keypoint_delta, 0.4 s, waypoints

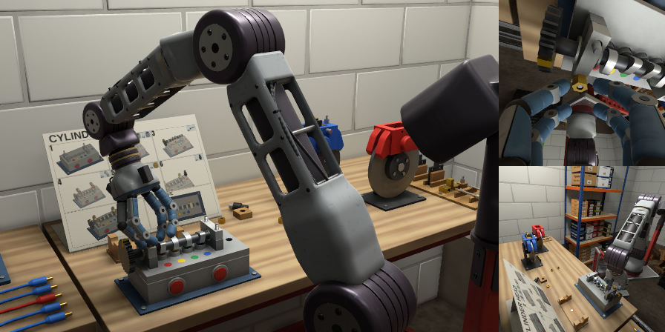R -186 452 963, 37 88 -30, 62 1 78, 28, tips 18 -22 147, 18 22 146, -18 22 146, -18 -22 147. Base. Camera 591, 0 30 95, 100 1 0

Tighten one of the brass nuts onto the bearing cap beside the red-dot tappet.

R490499462566500589479500615i500500500m500500500r500499500
